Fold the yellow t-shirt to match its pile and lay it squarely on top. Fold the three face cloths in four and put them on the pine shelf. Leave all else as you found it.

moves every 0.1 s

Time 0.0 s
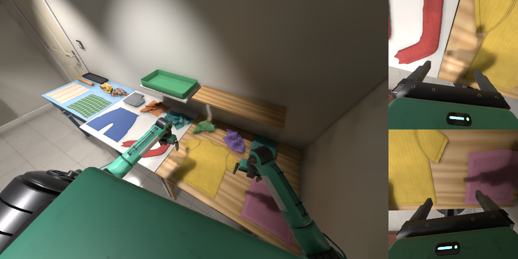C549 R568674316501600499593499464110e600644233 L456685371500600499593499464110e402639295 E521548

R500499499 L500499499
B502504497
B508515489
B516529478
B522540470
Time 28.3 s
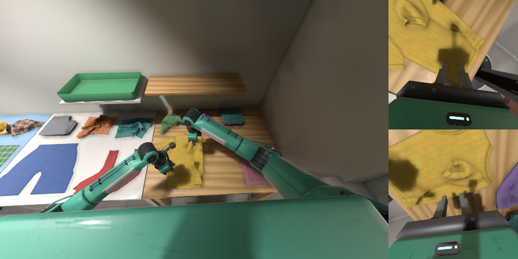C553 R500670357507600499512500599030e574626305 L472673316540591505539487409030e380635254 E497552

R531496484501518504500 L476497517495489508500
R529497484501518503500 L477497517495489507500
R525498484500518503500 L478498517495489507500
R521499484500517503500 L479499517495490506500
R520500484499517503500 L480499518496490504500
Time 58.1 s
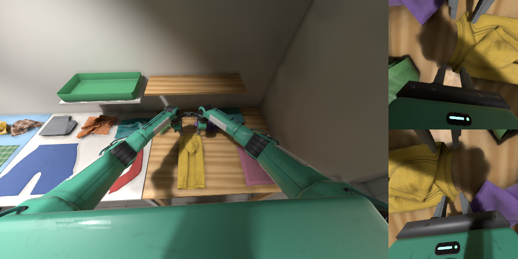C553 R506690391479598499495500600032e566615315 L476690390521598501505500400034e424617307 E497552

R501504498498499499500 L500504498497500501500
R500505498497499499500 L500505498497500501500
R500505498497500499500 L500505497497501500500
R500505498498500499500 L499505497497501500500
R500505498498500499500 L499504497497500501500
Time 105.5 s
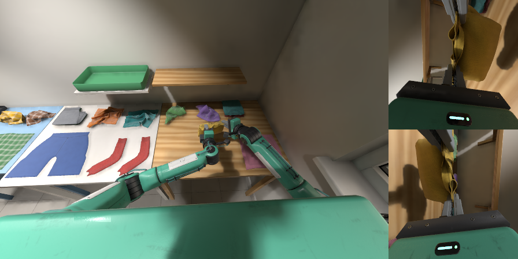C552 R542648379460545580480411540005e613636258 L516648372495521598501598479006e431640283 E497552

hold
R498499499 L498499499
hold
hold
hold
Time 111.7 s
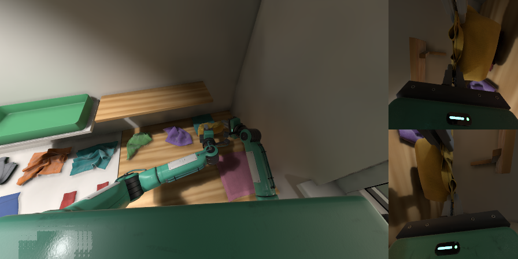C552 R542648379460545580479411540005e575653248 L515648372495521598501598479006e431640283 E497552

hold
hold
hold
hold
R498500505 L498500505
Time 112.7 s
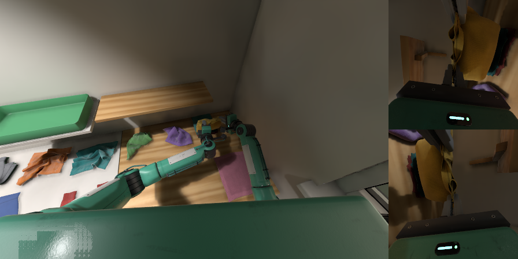C553 R539650391459543580481410539005e573652257 L513650383495519598501598481006e432637287 E497552

R492503526501500500500e493494525 L492502526502500500500
R492502527501500501500e493494526 L492503526502500500500
R492503527501500501500e494493526 L492503527
R492503527501500501500e494492526 L493503527501500500500
R492502526501500500500e493491526 L492502527
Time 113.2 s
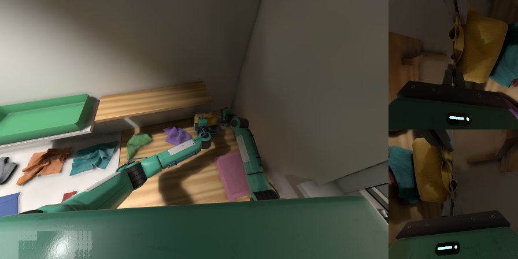C553 R536652406459541581482409537005e570648270 L509652398495516599501599484006e434632293 E497552

R492502526501500500500e493490526 L491502526501500500500
R492502527501500500500e493488526 L491502526
R492502527501500500500e493487527 L492502527
R492501526e493487527 L492501527501500500500
R492501526501500500500e493486527 L492502526
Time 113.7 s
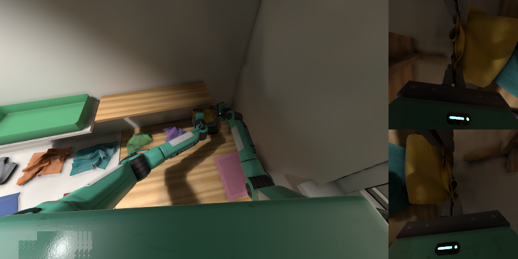C553 R532654421458540582482408535005e566642284 L505654413495515599500599485006e438626299 E497552

R492501525501500501500 L493501524
R493501521 L494501521
R495500516501501500500 L494500516
R496499511 L496500510
R497498505 L497498505
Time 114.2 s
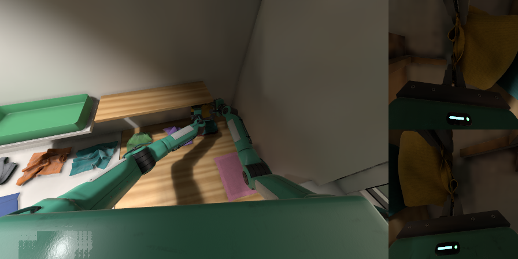C553 R529655431458538583483407534005e564636293 L502655423495515599500599485006e443621303 E497552

R499498500
hold
hold
L499499498501500500500
hold
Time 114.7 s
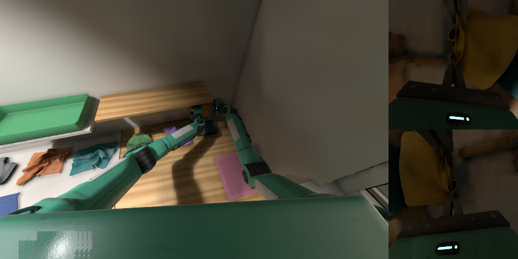C553 R529655432458538583483407534005e564636294 L502655424495514599500599486006e443621304 E497552

hold
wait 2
R500499499
R500503498 L500503498500500499500
R500508497 L500508497499500499500
R500513495 L500513495498501500500
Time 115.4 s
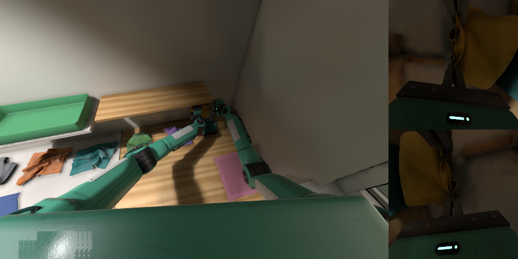C553 R529657432458538583483407534005e564636294 L502657424495515599501599485006e444621303 E497552

R500516493 L501515493497501500500
R501517490499499500500 L501516490496500499500
R502515488 L502515488495500499500
R503513486498500499500e499505492 L503514485494500500500
R503513484497500498500 L503513484494500500500
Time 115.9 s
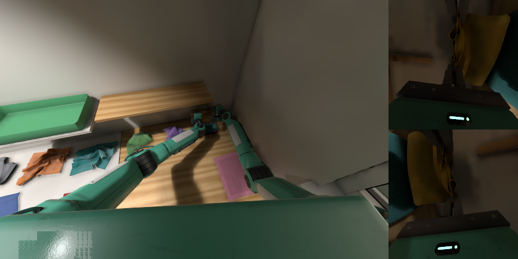C553 R530665428458539582483408535005e566639289 L503665420496522597501598478006e444624301 E497552

R503512483 L503512483494500499500
R504513483498500499500 L503513483494500499500
R504513483498500499500 L504513483495500500500
R504513483497500499500 L503512484495500500500
R504512483498500499500 L503512483494500500500
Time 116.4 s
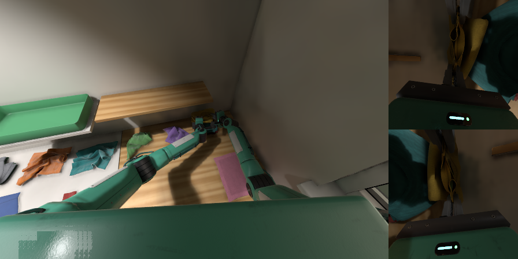C553 R532674418459544580480410539005e567643282 L505674411496533594502594467006e443629296 E497552

R504511483498500499500 L503511483494500500500
R503511483498500499500 L504511483495500499500e500503496
R503511483498500499500e498505488 L504511483495500499500e500503497
R504511483498500499500e499506488 L504511483494500500500
R503511483498500499500 L503511483494500500500
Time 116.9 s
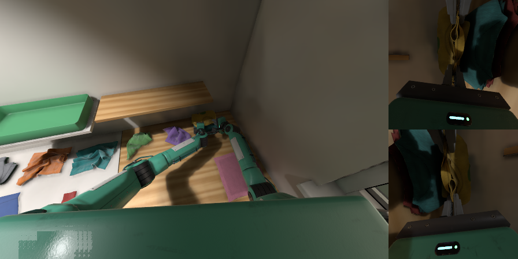C553 R534680410460547578479412542005e569647274 L508680402496543590502590457006e442632293 E497552

R504509484498500499500 L503509484495500499500
R503507486498500499500 L503508485495500499500
R502507488 L502506488496500500500
R501504491 L501504492497500500500
R501502495 L501502495
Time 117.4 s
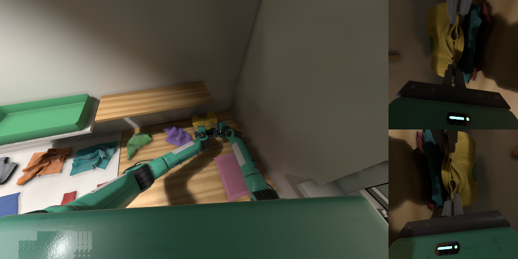C552 R536684403460549577478413544005e570649269 L509684396496550587502587450006e441634290 E497552

hold
R500499499499500499500
R499499499
hold
L499499499
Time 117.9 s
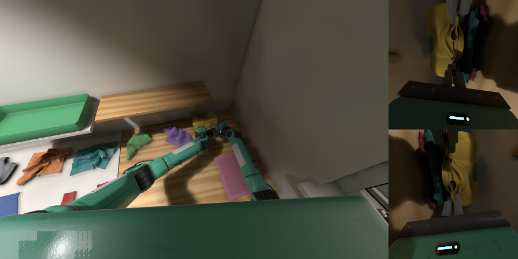C553 R536685403460550577477413545005e570649269 L509685395496550587503587450006e441634290 E497552

hold
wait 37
R499494501501500500500 L499494501501500500500
R498489503 L498489503504500500500
R498483506502500501500 L497483506507500501500
R497478508502501502500 L496480507508500501500
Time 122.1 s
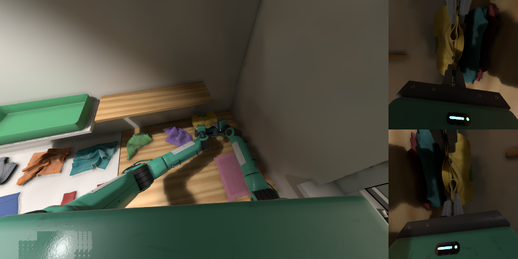C553 R536681405460548578478413543005e570648270 L509681397496545589502589455006e440634291 E497552

R497476509502501502500e495497509 L496477509509499500500
R496477510503500501500e494496510 L496477509510499500500
R496477510503500501500 L497477510510500500500
R496478510503500501500 L496477510510500501500
R496477510503500501500 L496477511509500501500
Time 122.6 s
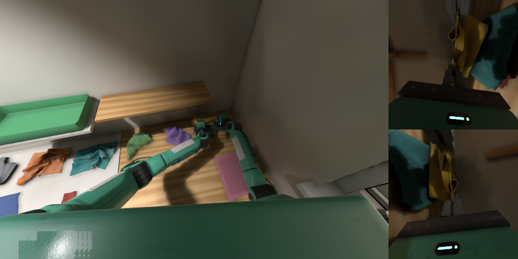C553 R534669411459543581481410538005e569647274 L507668403495527596501596473006e439632293 E497552

R496477511502500501500 L496478511508500500500
R496477511502500501500 L496477511508500500500
R496476511502500501500e494495514 L496476511508500500500
R496476511502500501500 L496476511508500500500
R496478512 L496477511508500500500
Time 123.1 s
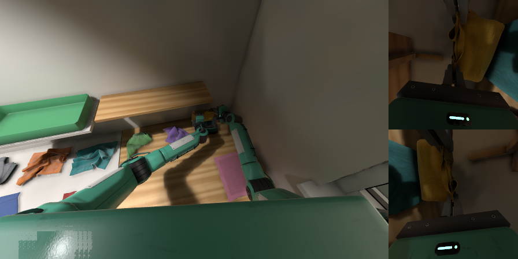C553 R532656418458539582482408535005e567644280 L505656410495513599501599487006e438629296 E497552

R496480513502500501500 L496480513507500501500e502489511
R495483514 L495483514507500501500e503488512
R495486516502500501500 L495486516506500500500
R494489517502500501500 L494489517505500500500
R494491518502500501500 L494491518504500500500
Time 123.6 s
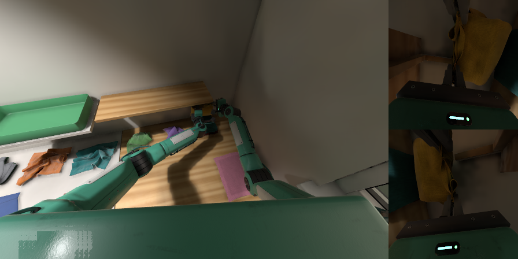C553 R530649427458536583484407532005e566640288 L503649419495503600500600497006e439624301 E497552

R494493517 L494493517503500500500
R495495514501500500500 L495496514502500500500
R497496509502500500500 L496496509502500500500
R498497504 L498497504
hold
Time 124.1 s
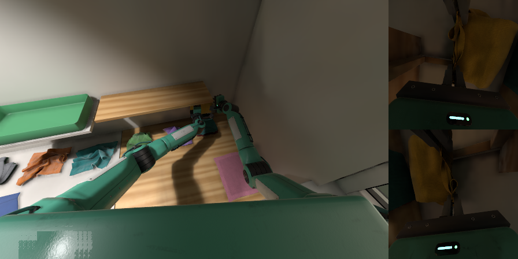C553 R528648433457534584484406530005e565636294 L501648425495500600500600500006e443620304 E497552

hold
hold
hold
R499503501 L499502498
R499508502501501501500e495497505 L499505498500500500500
R498512503e495496505 L500508499499500500500
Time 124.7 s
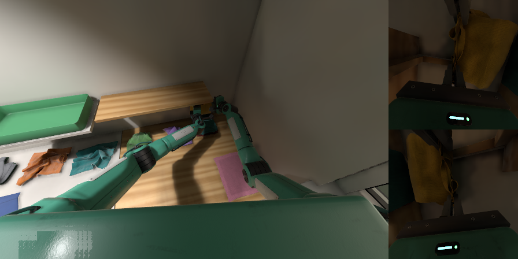C553 R528650433458533584485406530005e564635295 L501649425495501600500600499006e443620304 E497552

R498515503502500501500e498495506 L500509499498500500500
R499514503502500501500e501495507 L500510498
R499513502502500501500e502496506 L500509498499500500500
R499511501502500501500 L500508498498500500500
R499509499502500501500 L499507499498500500500
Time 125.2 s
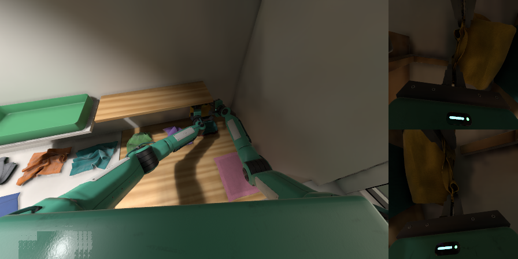C553 R528658435457530585487405527005e564634296 L502655425495504600500600496006e446620304 E497552

R499506498502500501500 L499506499498500500500
R500504497 L499503497498500500500
R501501494 L500502494498500499500
R501499490 L500501491497500499500
R502499485 L501501487497500500500
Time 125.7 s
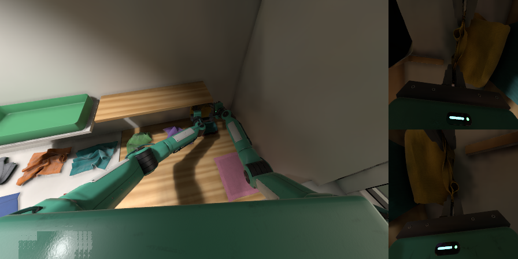C553 R528661433457528586488404525005e565635294 L502658423495510599501600490006e445622303 E497552

R503498483 L503500485497500500500
R504499483 L504501484497500500500
R504500484 L503501485497500500500
R503501485500500500500 L502503487497500500500
R502502486499500499500 L502504488496500499500
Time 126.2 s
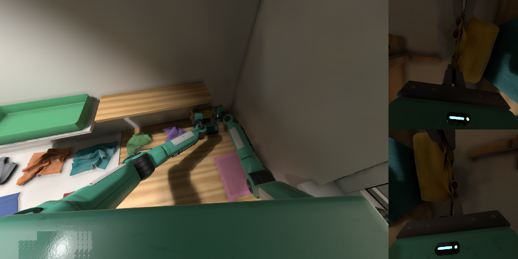C553 R530661426457528586487404526005e568641286 L504659416495516599500599484006e441626299 E497552

R502502486 L502504488496500499500
R502504486499500499500 L502504488496500500500
R502504487498500500500 L502506488496500500500
R502505487498500500500 L502506488496500499500
R502505488498500499500e497504492 L502506489496500500500
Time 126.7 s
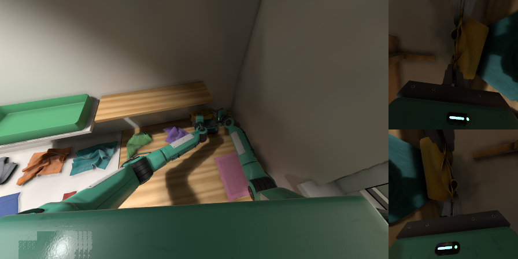C553 R532664418457532584486405529005e569644280 L506663410495525597501597475006e440629296 E497552

R502506488 L502507489496500500500
R502505488498500499500 L502507489496500499500
R503507488498500498500 L501508489496500499500
R502508489498500498500 L502508490496500500500
R502508489498500499500 L502509490496500500500e501500500
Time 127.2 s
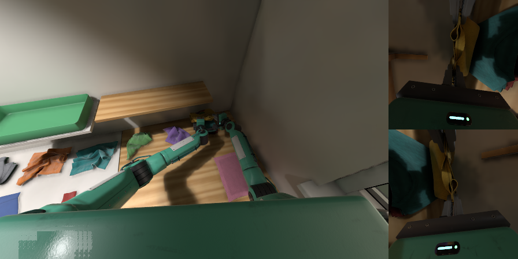C553 R534668413458536583483407532005e569646275 L507668405495531595501595469006e439632294 E497552

R502508489497500499500 L502508490496500500500
R502509490497500499500 L501509491496500500500
R501508491498500499500 L502509491496500500500
R501509491498500499500 L502510491496500499500
R501509491497500499500 L501510491496500499500
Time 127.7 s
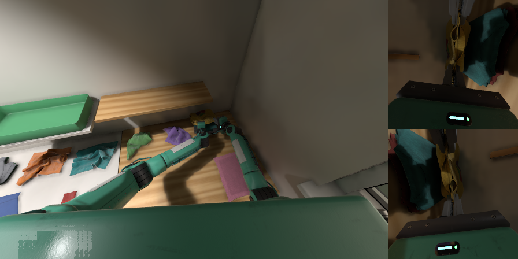C553 R535674408459541581482409537005e569648271 L508674400496539592502592461006e440633292 E497552

R501509491497500499500 L501510492496500500500
R501509492498500498500 L501510493496500500500
R501510492498500498500e496502497 L501511492497500500500
R502511492497500499500 L501511492497500500500
R501511492497500499500 L501511492496500500500
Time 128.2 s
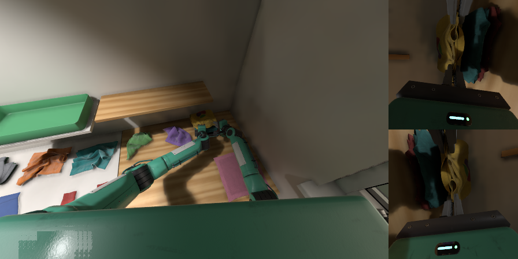C553 R536680404460546579480411541005e569649268 L509680397496544590502590456006e441634290 E497552

R501510493 L501510494496500499500
R500508494498500499500 L500509495497500499500
R500506496 L500507496498500500500
R500504497499500499500 L500505496498500500500
hold
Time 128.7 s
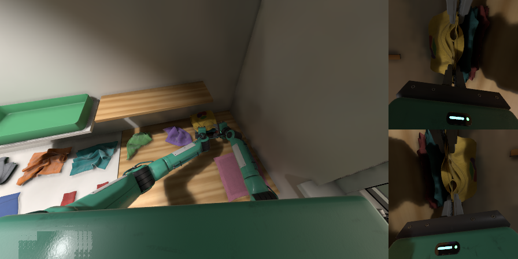C553 R536684402460548578479412543005e569649267 L510684395496548588502588452006e442635289 E497552

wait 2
R499499499
hold
R500500497 L499500497
R501500495 L500500495
R501500494 L500501494
R501500495 L500501494
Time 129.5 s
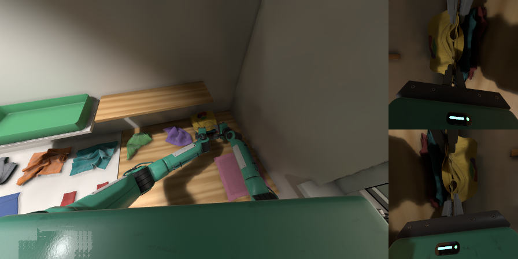C553 R537685401460548578478412543005e570650266 L510685393496548587502588452006e441636288 E497552

R501501496
R500500498
hold
hold
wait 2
R499498499500500500508
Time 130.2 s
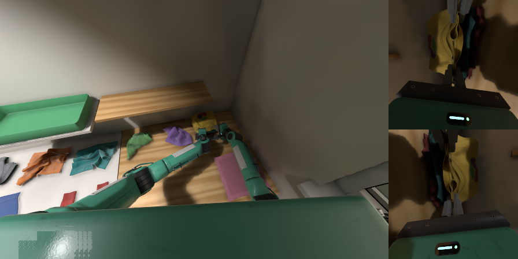C553 R537685400460548578478412543005e570650265 L510685393496548587502588452006e441636288 E497552

R499498500500500500510 L499498499500500500504
R499497500500500500504 L499497499
R499496500 L499496500501500500505
R500496500501500500506
R500497500501500500513 L499497499501500500507
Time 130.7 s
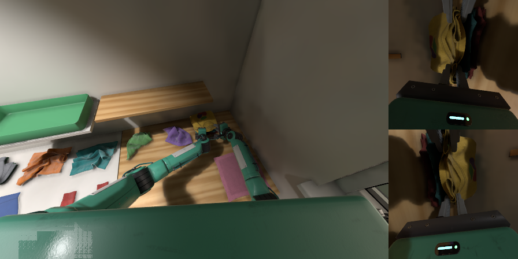C553 R537684401460548578479412543016e570650266 L510684393496548588502588452015e441636288 E497552

R500498499 L499497499
R499497499
R500498498 L500498498
R500498497501500500500 L500498496
R501498494 L500498494501499500500
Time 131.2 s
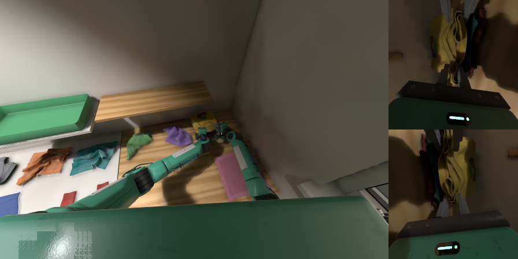C553 R537684400460547579479412542023e571650265 L510684392496547588502588453022e441636288 E497552

R502498490 L501499491
R504498488e500503490 L502498488
R505499486501500501500 L501498486
R504499485 L502499484
R505499484 L503499483501501500500
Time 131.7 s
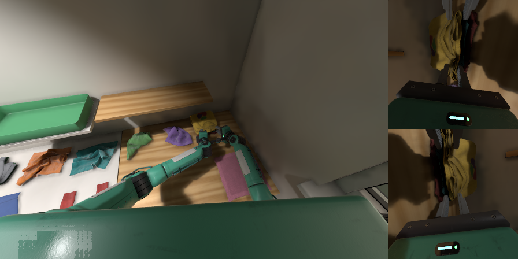C552 R540683394460546579479411541023e573651258 L511683385495546588502589454022e439639284 E497552

R505498484 L502499483
R505498484 L501499483
R505498485 L501498482e496503495
R505497485498500499500 L500496482499499500500
R506494485497500498500 L498494481498500500500
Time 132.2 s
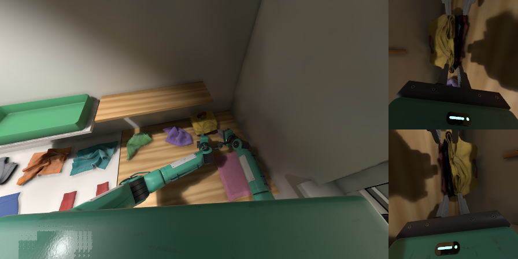C552 R543683386460548578479412543023e576653251 L512683376495547588502588453022e436641280 E497552

R506493484497500498500e497502489 L496491479498500500500
R506490484497500498500e498502489 L494488478498500500500
R506488484497500498500 L493485477498500500500
R507486484497500498500 L492484475498500499500
R508486484496500499500 L491483475498499499500
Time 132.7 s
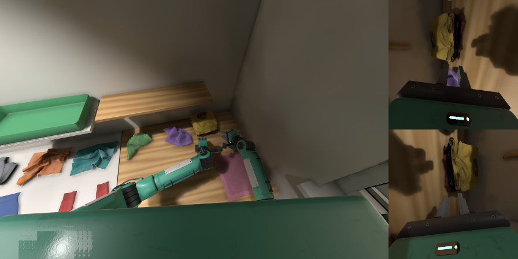C552 R546678378462553576476415547023e576653244 L509677365496550586502587450022e429644274 E497552

R507486484497500499500 L490483475498499500500
R506487486498500499500 L491484477498500500500
R504489488498500499500 L493487482
R503491492498500499500 L494491487499500500500
Re498500500 L497494493
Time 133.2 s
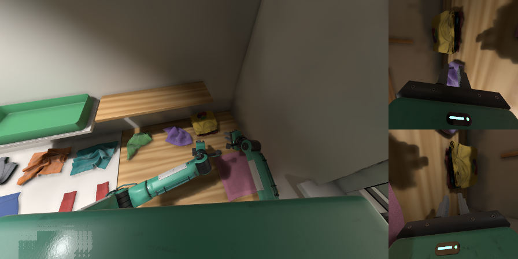C552 R550672372463557573474418551023e579653240 L506669355496553585503585447022e423646270 E497552

hold
hold
R500499499
hold
hold
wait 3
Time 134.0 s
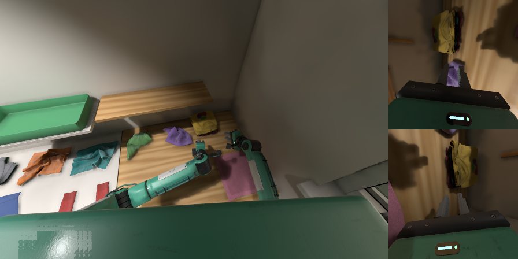C552 R550672372463558573474418552023e579653240 L505669355496553585503585447022e423646269 E497552

R495494507499500499497 L500499499
R490490516498500499492
R485487527497500499500
R481487534497500498494e483497543
R479487537496500497500e480494546
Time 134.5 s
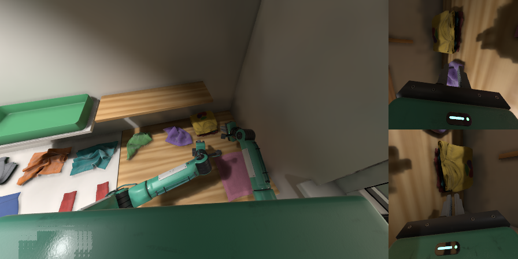C552 R543667385465562570472421555007e574652253 L505669355496553585503585447022e423646269 E497552

R479489536496500497500e482491546
R480492536496500498500e483489545
R480495536496500498497e483487545
R481497536496500498500e484484543
R481499536497500498500e484482541
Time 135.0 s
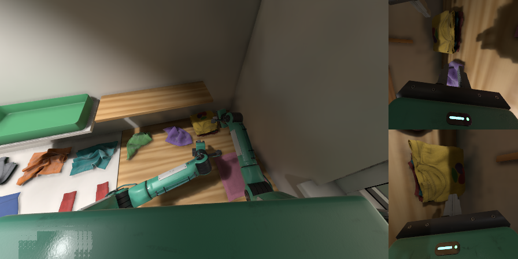C552 R533664405467568565469427561000e565646277 L506669354496553585503585447022e423646269 E497552

R481504536498500498500e483480539
R481508535498500499500e484479537
R482510532498500499500e485478535
R485511529e486478532
R488510522499500499500
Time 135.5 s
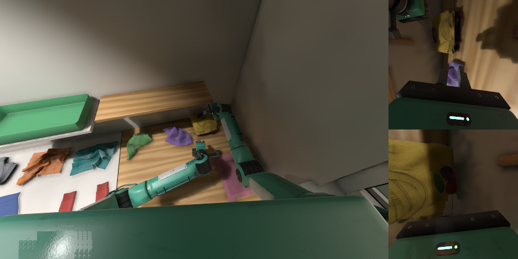C553 R524670423468571562468430564000e557635295 L506669354496553585503585447022e423646269 E497552

R492507515
R496503507
hold
hold
hold
hold
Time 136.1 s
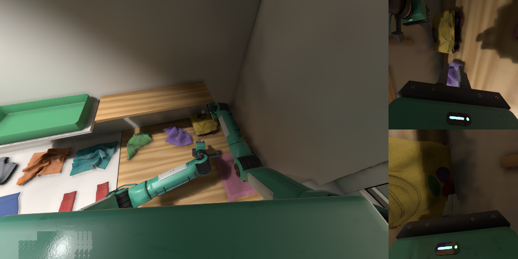C553 R522672426469572562468430564000e555631300 L506669354496553585503585447022e423646269 E497552

R500501499
R500504499
R500505499
R500504499
R500504498
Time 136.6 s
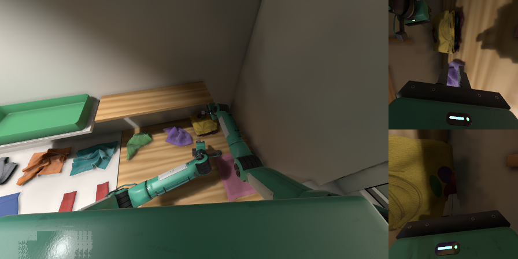C553 R522674426469572562468430564000e555631300 L506669354496553585503585447022e423646269 E497552

R500505498
R500505499
R500504499
R499504499
R499505498
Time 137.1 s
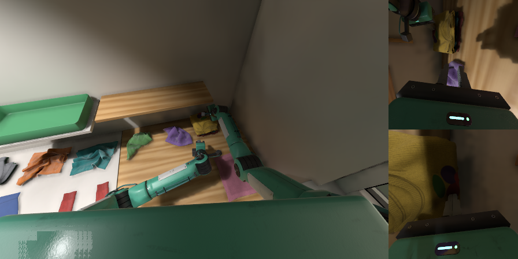C553 R523677426469572562468430564000e555631300 L506669354496553585503585447022e423646269 E497552

R500504499
R500504499
R500504499
R500505498
R500505499
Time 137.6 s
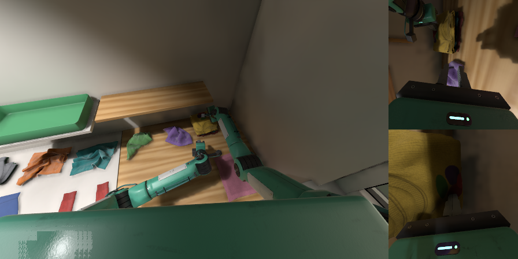C553 R523680426469572562468430564000e555631300 L506669354496553585503585447022e423646269 E497552

R500504499
R500504499
R500505498
R500505499
R500504499
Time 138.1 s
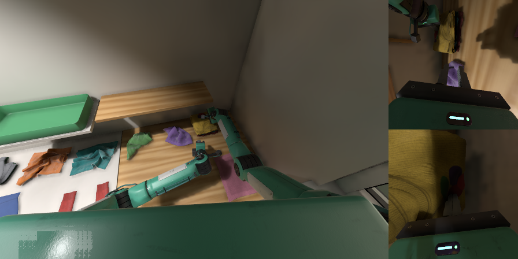C553 R523683426469572562468430564000e555631301 L506669354496553585503585447022e423646269 E497552

R500504499
R499505498
R499505498
R500505499
R500505499
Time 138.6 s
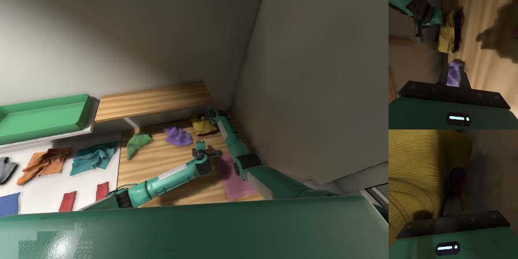C553 R522686426469572562468430564000e554630301 L506669354496553585503585447022e423646269 E497552

R500504499
hold
hold
hold
R500491498
